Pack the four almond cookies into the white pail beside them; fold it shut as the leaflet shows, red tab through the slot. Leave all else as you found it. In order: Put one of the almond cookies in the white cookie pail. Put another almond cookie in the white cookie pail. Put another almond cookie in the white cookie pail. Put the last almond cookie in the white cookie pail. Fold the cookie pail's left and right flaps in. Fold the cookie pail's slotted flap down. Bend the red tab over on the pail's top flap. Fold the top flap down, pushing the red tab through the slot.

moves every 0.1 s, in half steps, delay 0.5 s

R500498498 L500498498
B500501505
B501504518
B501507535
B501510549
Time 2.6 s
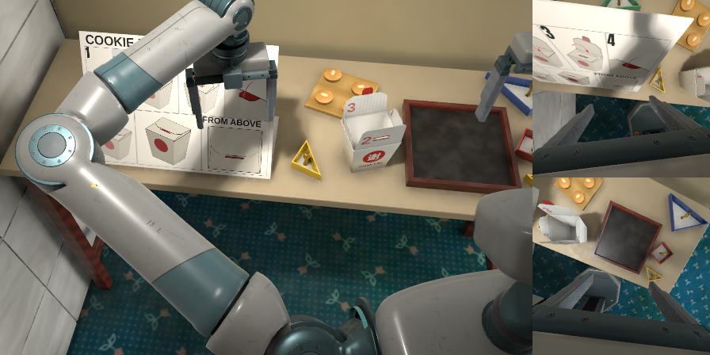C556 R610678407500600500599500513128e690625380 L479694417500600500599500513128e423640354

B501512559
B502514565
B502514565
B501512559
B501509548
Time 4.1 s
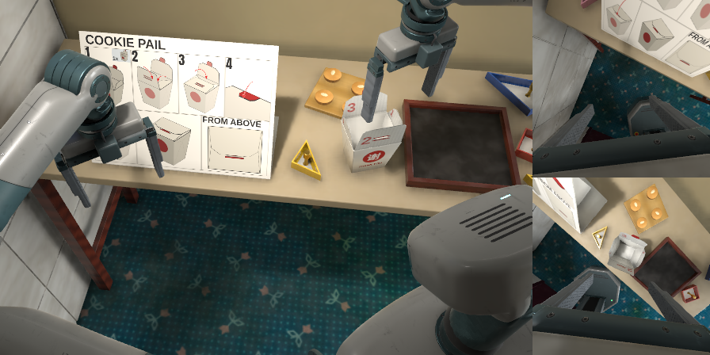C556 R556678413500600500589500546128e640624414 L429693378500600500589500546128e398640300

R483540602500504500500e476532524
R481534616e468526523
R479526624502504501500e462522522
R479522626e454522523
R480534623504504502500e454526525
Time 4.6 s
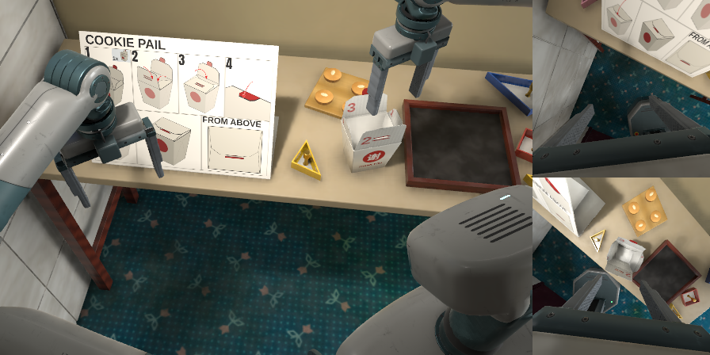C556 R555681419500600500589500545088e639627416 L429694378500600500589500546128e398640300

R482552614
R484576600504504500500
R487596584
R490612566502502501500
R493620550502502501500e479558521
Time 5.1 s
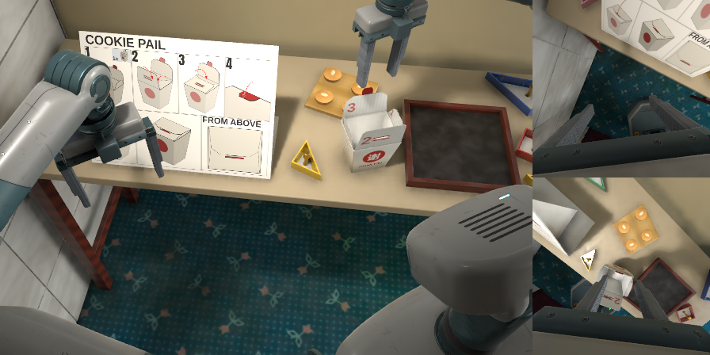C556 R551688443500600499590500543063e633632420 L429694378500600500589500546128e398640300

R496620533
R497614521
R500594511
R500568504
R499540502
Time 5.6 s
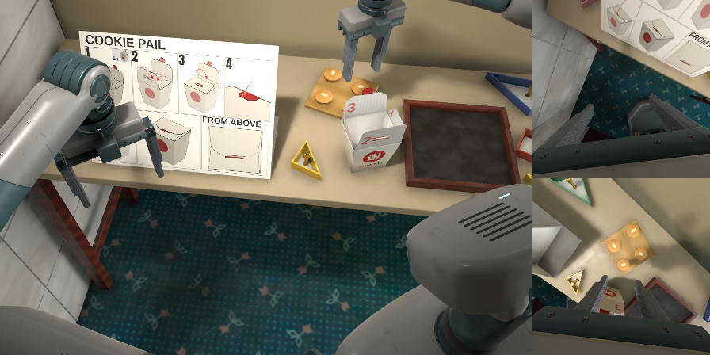C556 R548705461500600499591500541063e625641426 L429694378500600500589500546128e398640300

hold
hold
hold
hold
hold
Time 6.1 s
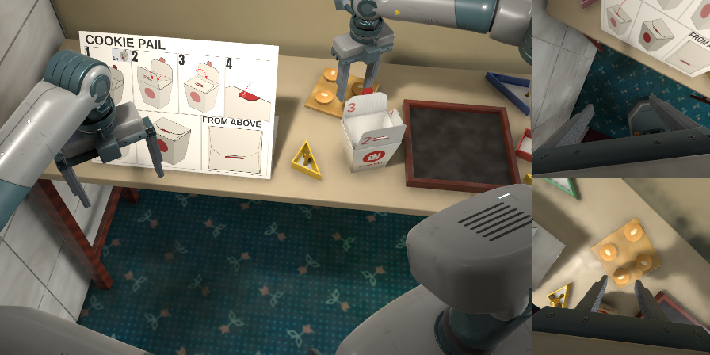C556 R547724465500600500591500540063e624651429 L429694378500600500589500546128e398640300

hold
R502496496
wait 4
R502510496
R502522495
R504538495
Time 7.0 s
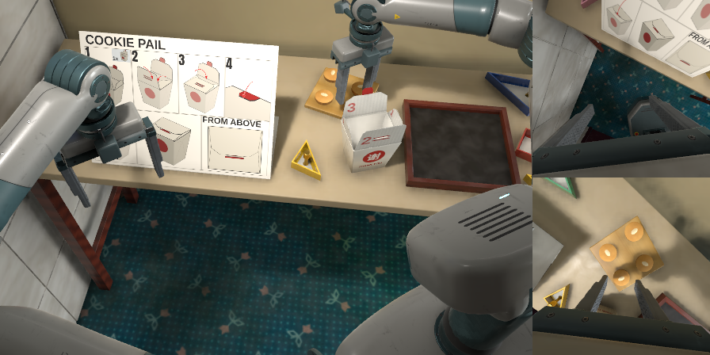C556 R547727465500600500591500540063e624652429 L429694378500600500589500546128e398640300

R503546497
R502546496
R501538498
R502524496
hold
R501502498
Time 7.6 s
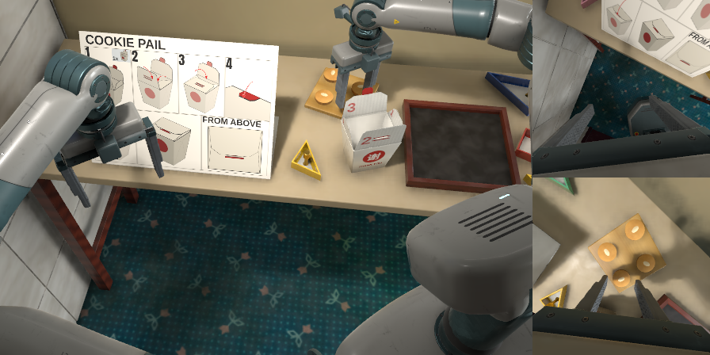C556 R547731464500600500591500540063e624654429 L429694378500600500589500546128e398640300

hold
R501498498500500500479
hold
R501498498
hold
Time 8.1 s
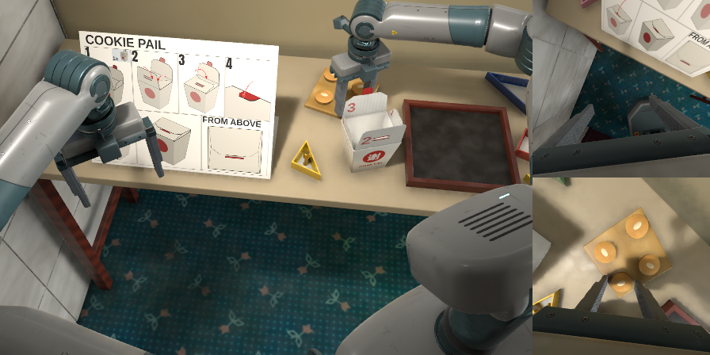C556 R547737464500600500591500541063e624657429 L429694378500600500589500546128e398640300

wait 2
R501482498e494488499
R501462498
R500432500
R501406498
R501386498
R499374497
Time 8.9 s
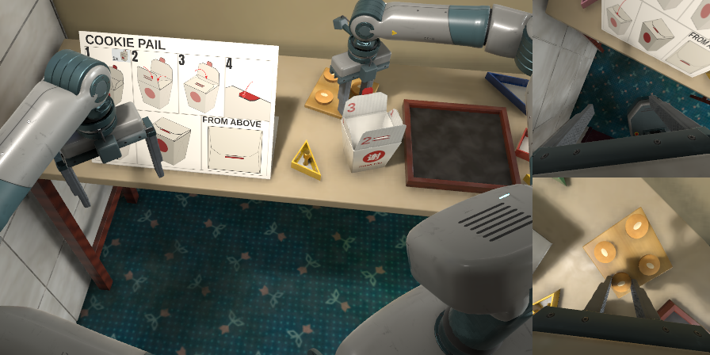C556 R547737464500600500591500541045e624657429 L429694378500600500589500546128e398640300

R500368496500502500500e488438488
R502368490e489436486
R504370477500508500500e495436482
R506376461500512500500e500440480
R508396433500518500500
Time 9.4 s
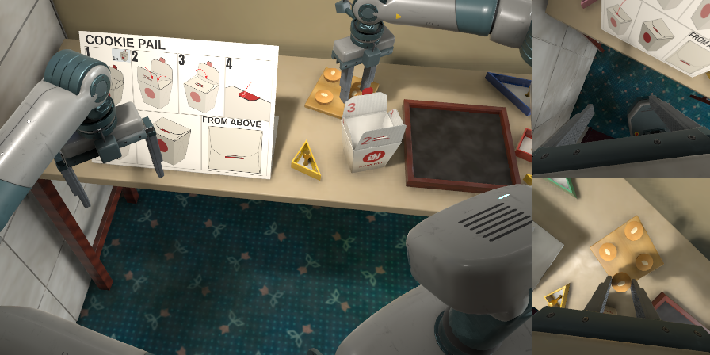C556 R547724464500600500591500540045e625651428 L429694378500600500589500546128e398640300

R511422406500524500500
R514456386500524500500
R516484376498520499500
R517506378498514499500e535488485
R516518387498510499500e530492487
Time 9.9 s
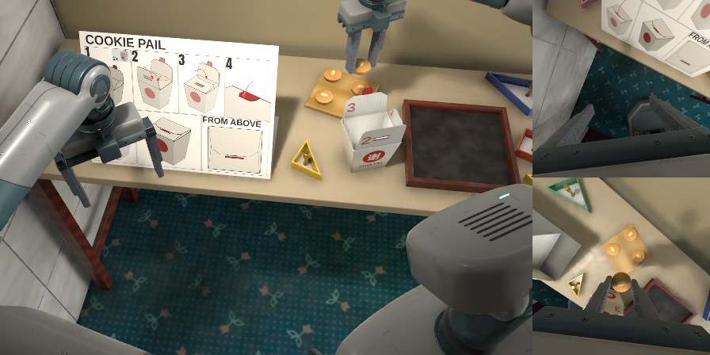C556 R548698462500600500593500537045e625638425 L429694378500600500589500546128e398640300

R513520407498508499500
R510518430
R506512457
hold
hold
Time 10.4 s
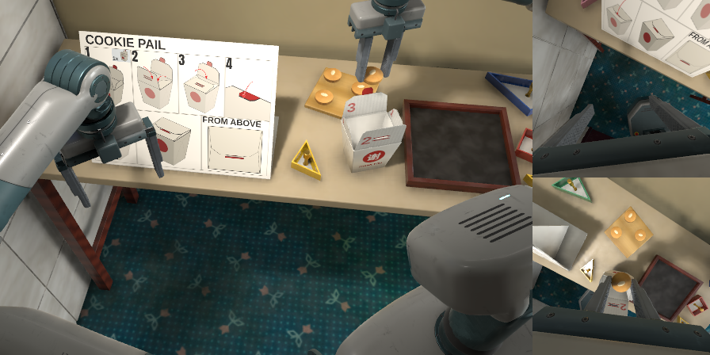C556 R550689441500600501597500524045e632632421 L429694378500600500589500546128e398640300

hold
hold
R500514496
R500534496
R500566496
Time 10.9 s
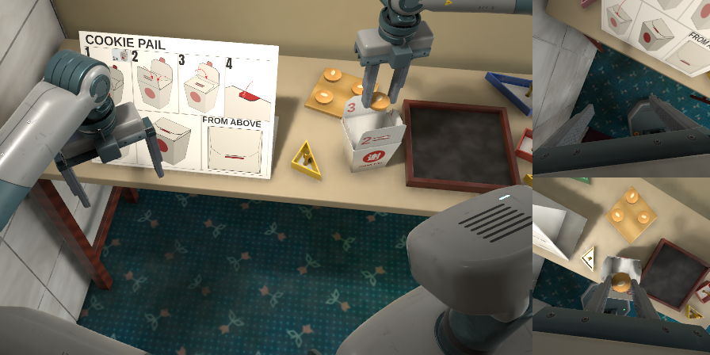C556 R551692428500600501598500520045e636631419 L429694378500600500589500546128e398640300

R502594496e499542517
R503614499e498550519
R503626497e500556520
R502628496e493560521
R502626496e495562520
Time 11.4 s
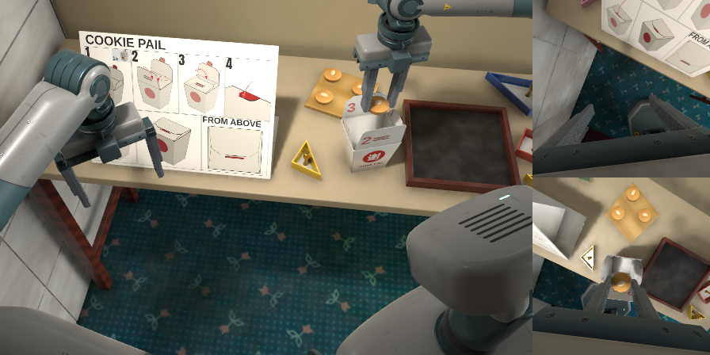C556 R551695427500600500598500520045e636632419 L429694378500600500589500546128e398640300

R501612498e490554517
R501594498
R501572498
R501556498
R501534498
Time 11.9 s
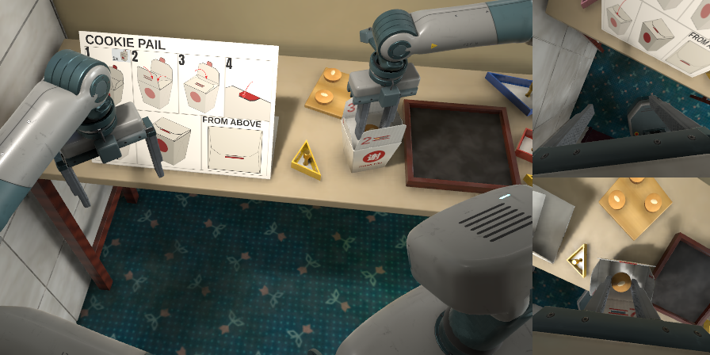C556 R551719427500600500598500520045e636642423 L429694378500600500589500546128e398640300

R501518498500500500507
R501504498
hold
hold
R501480498
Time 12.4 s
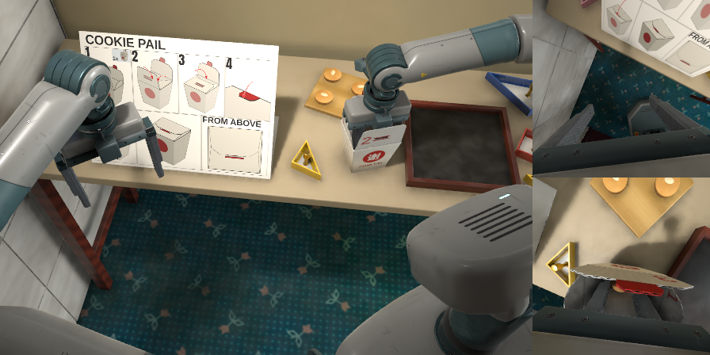C556 R551735427500600500598500520045e635651426 L429694378500600500589500546128e398640300

R501456498
R501420498
R501392498e504448486
R501372498e506438483
R501360498e505434480
R501354498e501432478
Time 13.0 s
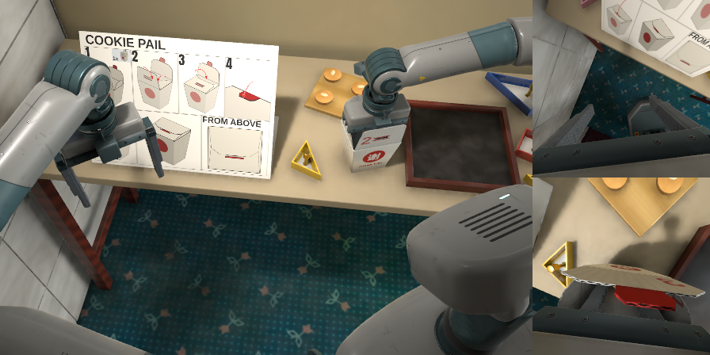C556 R551737427500600500598500520052e634652426 L429694378500600500589500546128e398640300

R499354502e496436480
R491366520e482444486
R480386546e466454493
R467426579e445474506
R455468605500500500500e431494517
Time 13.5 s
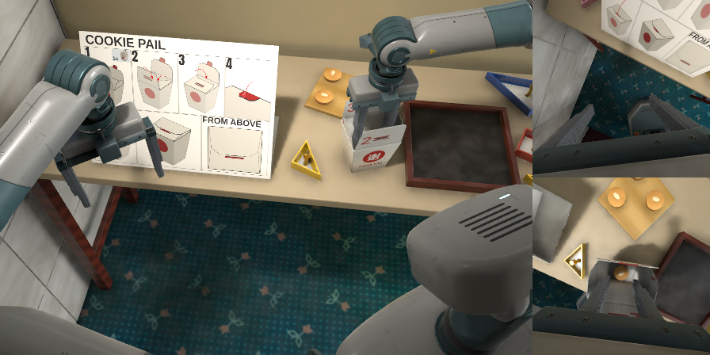C556 R551717427500600500598500520052e636642423 L429694378500600500589500546128e398640300

R450512618e422516527
R448542621502500501511e421530530
R451568614e423542531
R456586603
R461602592
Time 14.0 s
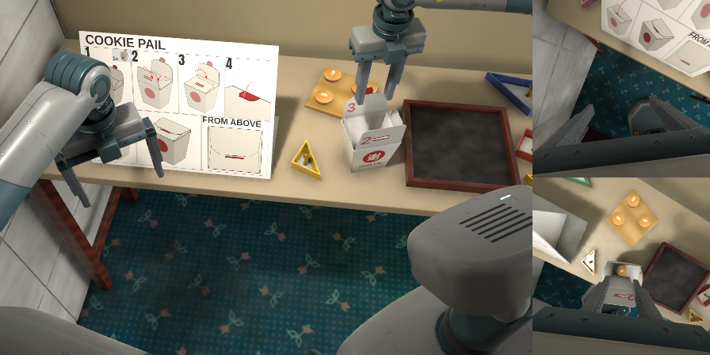C556 R549693431500600500598500520052e633631420 L429694378500600500589500546128e398640300

R466612586
R470618576
R472616567
R479598552
R486574536
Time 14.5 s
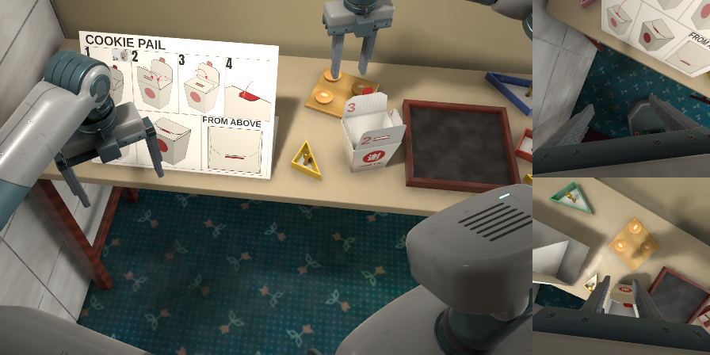C556 R539697454500600499598500520052e618636426 L429694378500600500589500546128e398640300

R493544521
hold
hold
hold
hold
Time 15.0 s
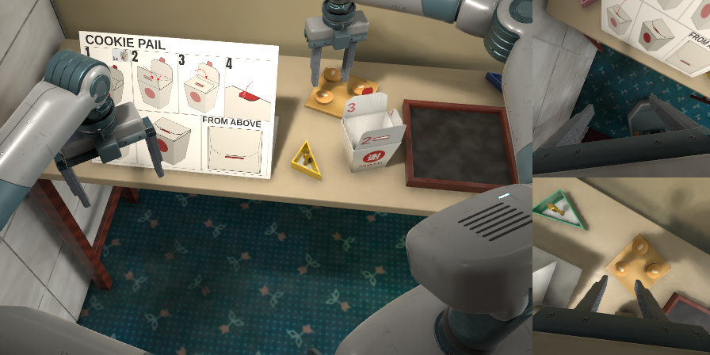C556 R532721472500600499598500520063e607649430 L429694378500600500589500546128e398640300

hold
R501510498
R502524496e490508502
R503538497
R503546499
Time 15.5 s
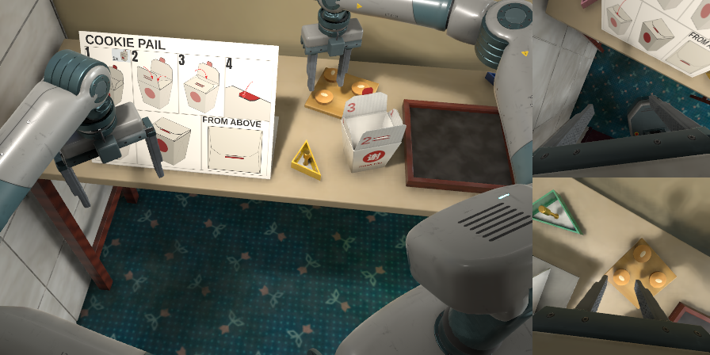C556 R531727474500600500598500520063e605653431 L429694378500600500589500546128e398640300

R503544499
R501538498
R501524498
hold
hold
hold
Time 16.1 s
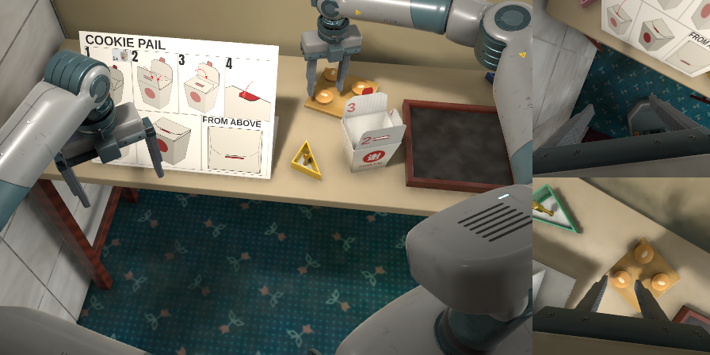C556 R531732474500600500598500520063e605654431 L429694378500600500589500546128e398640300

R501498498500500500479
hold
hold
hold
hold
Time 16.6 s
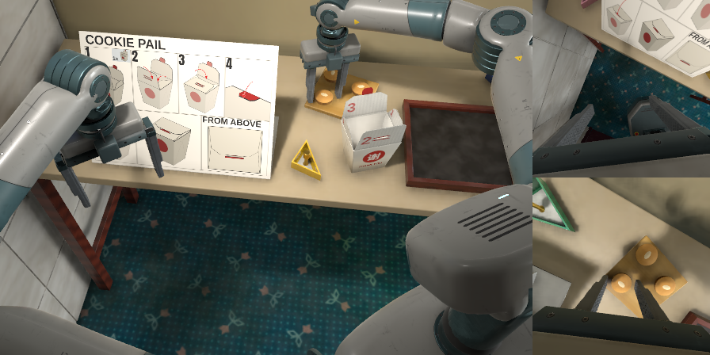C556 R531737474500600500598500520063e604657432 L429694378500600500589500546128e398640300

hold
R503480499
R503456499
R503422499
R502394496
R502372495
R505362489
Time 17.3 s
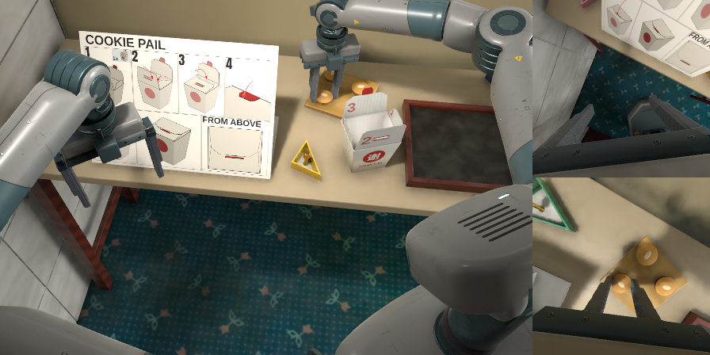C556 R531737474500600500598500520045e604657432 L429694378500600500589500546128e398640300

R511360474e500430485
R518364460e513426480
R528376438
R537392418498500499500
R546416398
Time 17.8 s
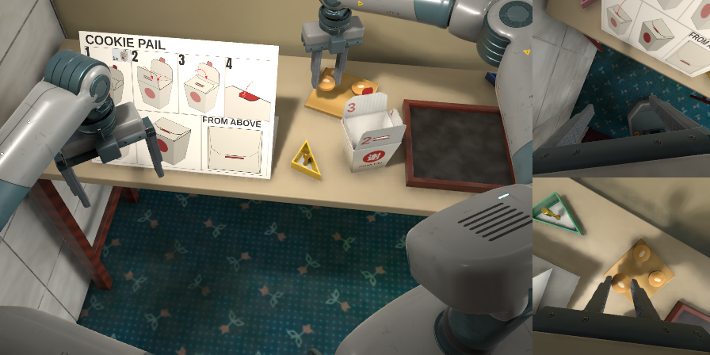C556 R531722474500600500598500520045e605650430 L429694378500600500589500546128e398640300

R552438383
R556466374
R558486370e582486478
R557506372e577494480
R555516378e568496480
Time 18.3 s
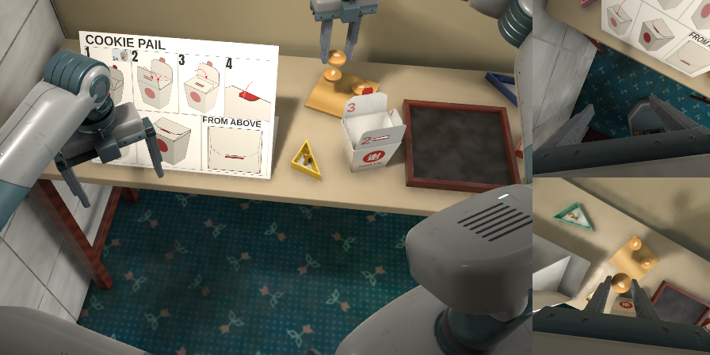C556 R535696466500600501598500520045e611636426 L429694378500600500589500546128e398640300

R545520400e552504486
R534518423
R520512454
hold
hold
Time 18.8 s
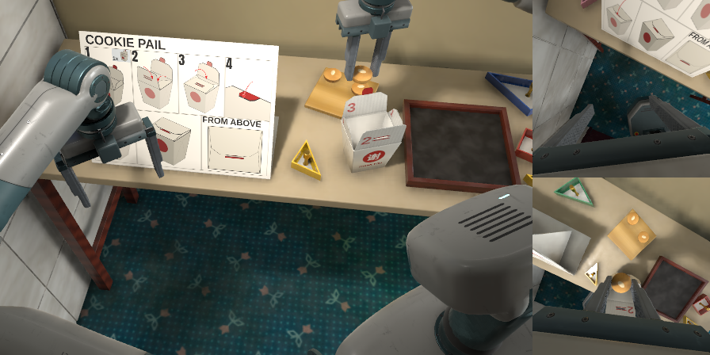C556 R545689442500600501598500520045e628631421 L429694378500600500589500546128e398640300

hold
R502498496
hold
R501506498
R501522498
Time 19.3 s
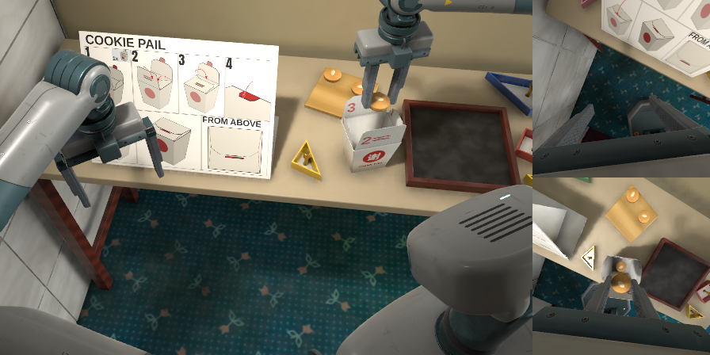C556 R551692428500600500598500520045e636631419 L429694378500600500589500546128e398640300

R501546498
R501574498500502500500
R501598498e499542517
R501614498
R501620498502500501500
R502622496
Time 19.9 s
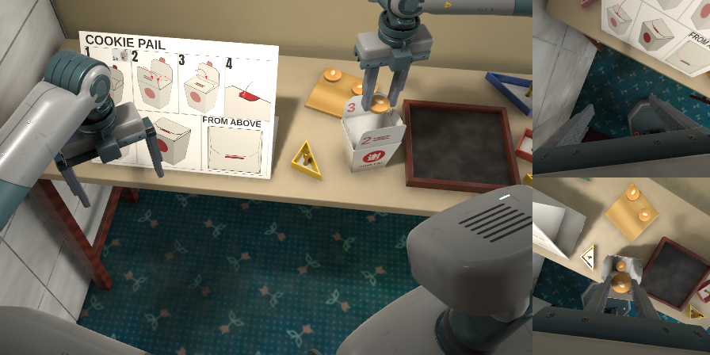C556 R551694427500600500598500520045e636632419 L429694378500600500589500546128e398640300

R502612496e494554517
R502596496e492544514
R501576498
R501560498
R501542498
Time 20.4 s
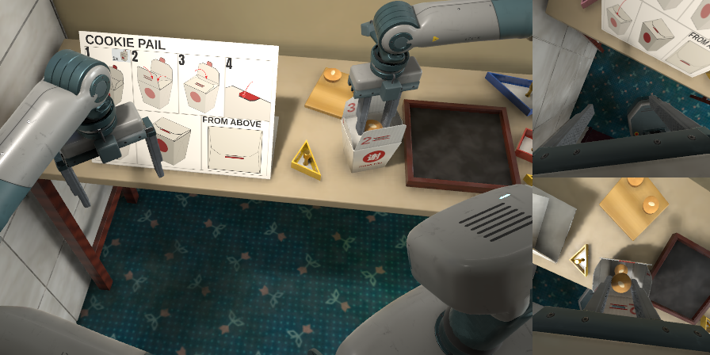C556 R551715427500600500598500520045e636640423 L429694378500600500589500546128e398640300

hold
R501510498500500500510
R501502498500500500507
hold
hold
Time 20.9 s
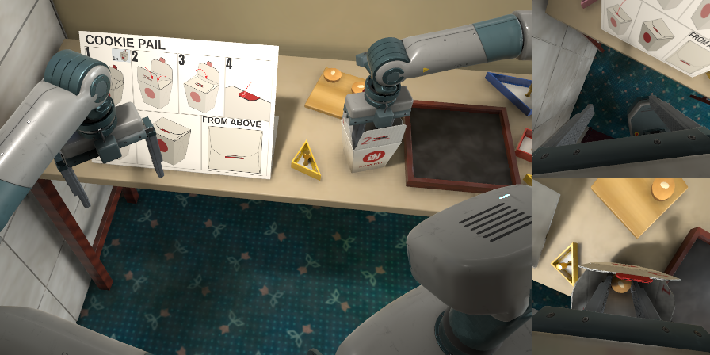C556 R551732427500600500598500520045e635649425 L429694378500600500589500546128e398640300

hold
hold
R501478498
R501456498
R501422498
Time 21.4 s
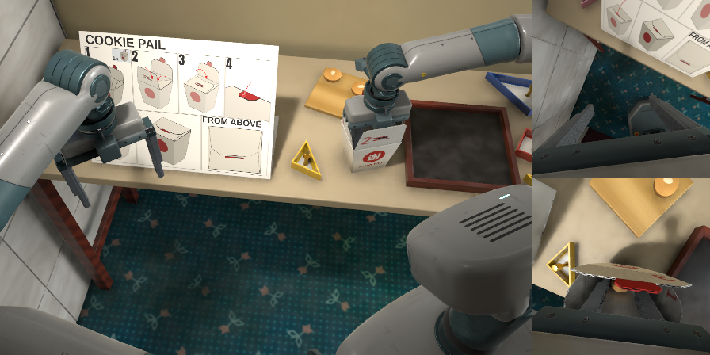C556 R551735427500600500598500520052e635651426 L429694378500600500589500546128e398640300

R503394499e504450486
R500372500e504438482
R501360498e500434480
R501356498e496434479
R502358505e494438480
R502376534e491452485
R506402566e485470493
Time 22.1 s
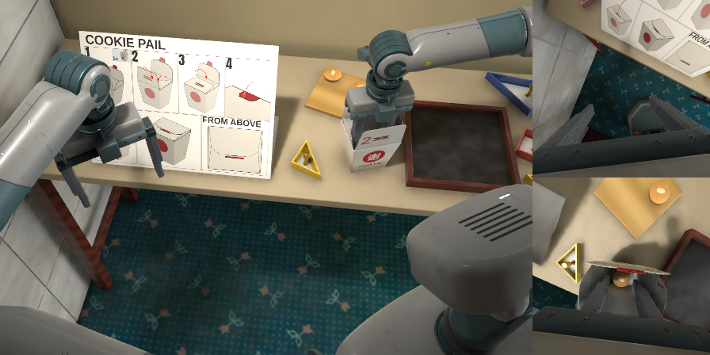C556 R551728427500600500598500520052e636646424 L429694378500600500589500546128e398640300

R508444600e480494504
R511482623e475512513
R511518632e471526520
R511544632502500501511e468534523
R511568623
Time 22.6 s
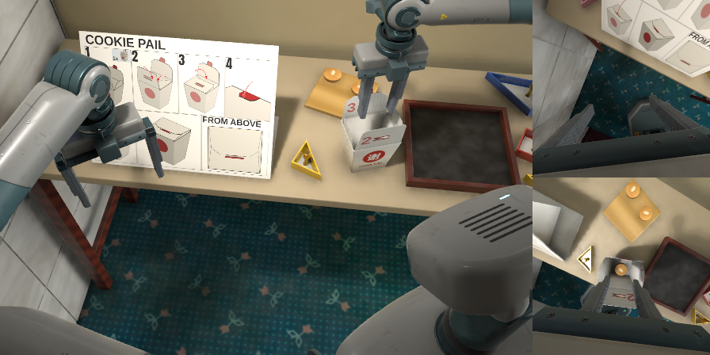C556 R551697429500600500598500520052e636634420 L429694378500600500589500546128e398640300

R510586614
R509602603
R509610594
R508614585
R507612573
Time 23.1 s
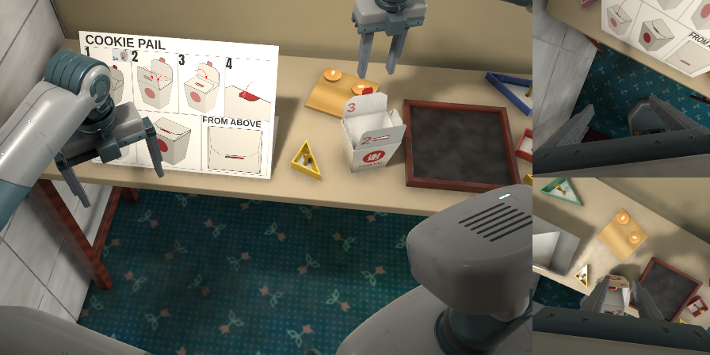C556 R553693452500600499598500520063e632635422 L429694378500600500589500546128e398640300

R505594557e468548518
R504572539
R504544521
hold
hold
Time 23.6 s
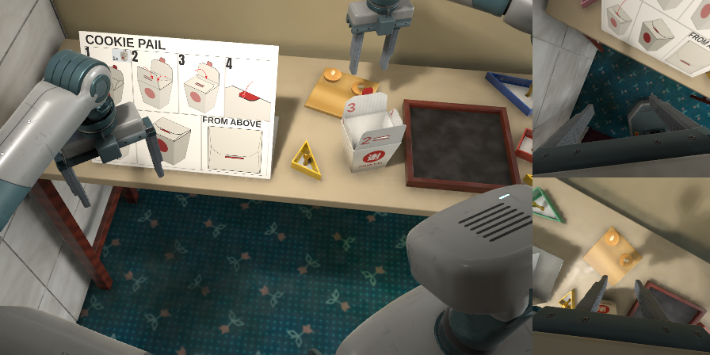C556 R554712473500600499598501520063e626646427 L429694378500600500589500546128e398640300

hold
hold
hold
R501510498
R501522498
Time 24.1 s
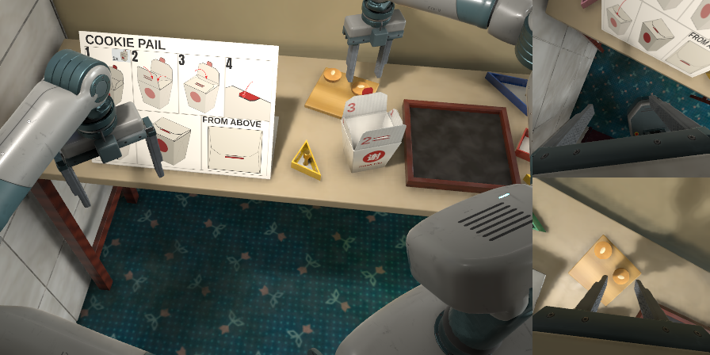C556 R555726481500600500598500520063e623653429 L429694378500600500589500546128e398640300

R499538497
R498546499
R500546500
R501538498
R501524498
hold
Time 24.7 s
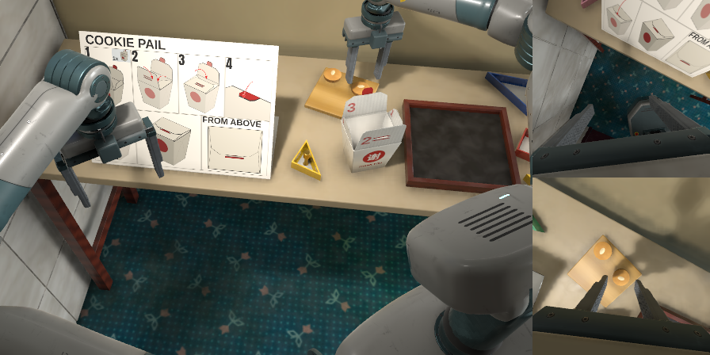C556 R555727481500600500598500520063e623654429 L429694378500600500589500546128e398640300

hold
hold
R501498498500500500479
hold
hold
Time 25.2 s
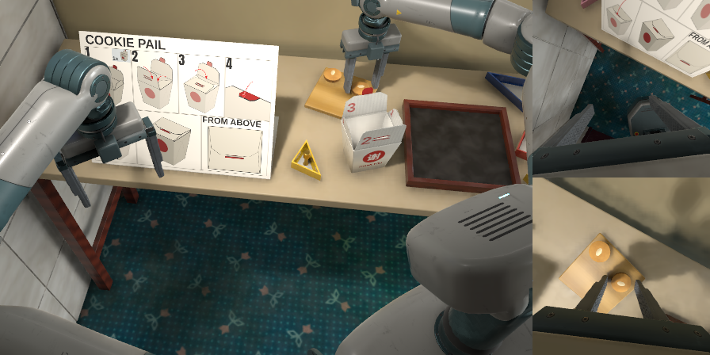C556 R555736481500600500598500520063e623658430 L429694378500600500589500546128e398640300

hold
hold
hold
R501478498
R501456498
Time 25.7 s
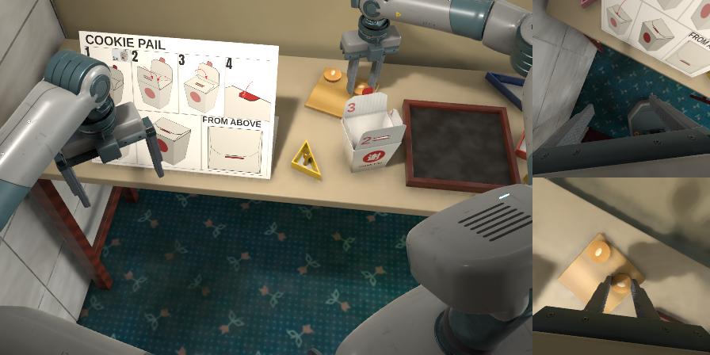C556 R555737481500600500598500520045e623658430 L429694378500600500589500546128e398640300

R501420498
R502392496e489450495
R500368491e489436491
R499360482
R498358466
R497364448
R497378424
